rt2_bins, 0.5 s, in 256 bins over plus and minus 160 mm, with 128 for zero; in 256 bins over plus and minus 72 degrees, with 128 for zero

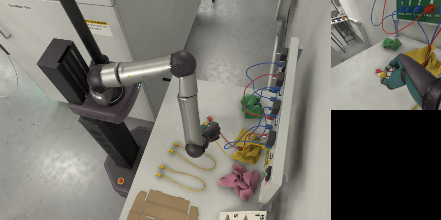R 475 60 86, -42 55 -72, 82 57 -5, 6, tips 15 31 124, 16 59 126, 7 44 63, -10 41 56, -22 41 51. Base. Camera 635 -531 1276, -27 45 -85, 94 30 -14

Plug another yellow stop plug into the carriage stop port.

0 135 142 204 114 124 79 255 129 136 125 130 121 124 128 129 128 128 129 128 128 128 128 128 128 128
